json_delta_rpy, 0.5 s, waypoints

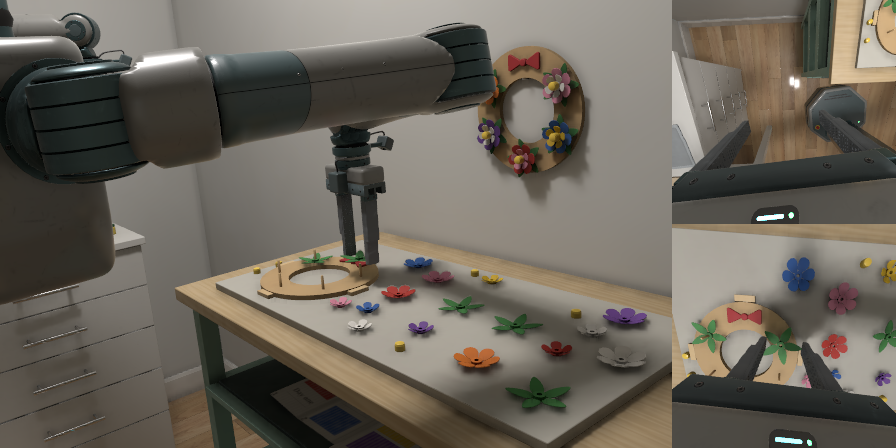R 591 -62 71, 0 0 -100, -19 -98 0, 65. L 353 475 274, 0 0 -100, 0 -100 0, 128. Base. Camera -174 -881 401, 64 73 -23, 74 -67 -9

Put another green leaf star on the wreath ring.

{"right": {"position": {"x": 0.0, "y": 0.0, "z": -16.0}, "rotation": {"roll": 0.1, "pitch": -0.2, "yaw": -0.5}, "grip": 0.50}, "left": {"position": {"x": -0.3, "y": -0.3, "z": -0.7}, "rotation": {"roll": 0.0, "pitch": -0.1, "yaw": 0.0}}, "base": {"forward": -0.1, "left": -0.5, "turn_left": 0.0}}
